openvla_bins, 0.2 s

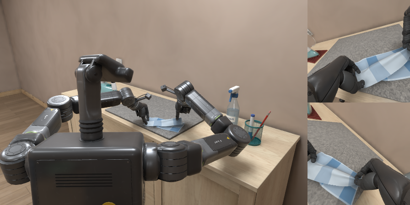R 127 78 1204, -17 89 42, 35 -34 87, 0, tips 15 41 125, 18 52 126, 6 45 63, -10 43 56, -22 42 51. L -38 100 1257, 29 89 34, -23 41 -88, 12, tips 15 -28 124, 15 -66 125, 7 -43 74, -10 -40 66, -22 -39 60. Camera 566, -2 -94 -35

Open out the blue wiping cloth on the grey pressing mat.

128 128 128 128 128 128 1 128 128 128 128 128 128 128 128 128 128 128 128 128 128 128 128 132 129 128 128 128 29 128 128 128 128 128 128 128 128 128 128 128 128 128 128 128
